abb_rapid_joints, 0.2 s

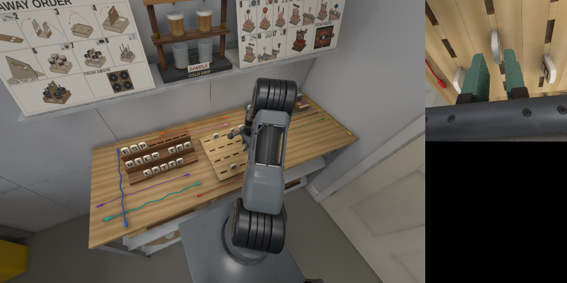R joints 32 47 102 0 31 -123, 450 -243 81, 1 0 -100, 100 2 1, 21. Torso joints 543. Base. Camera 10 137 804, 57 -24 -79, -38 -92 0
MoveAbsJ [32.0,46.5,101.8,0.3,31.4,-123.4], vmax, fine, tool0;
g_MoveTo 21.3;
Set_torso [543.2];
Set_base [0.0,0.0,0.0];

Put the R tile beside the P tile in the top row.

MoveAbsJ [32.0,49.2,100.7,0.4,29.8,-123.3], vmax, fine, tool0;
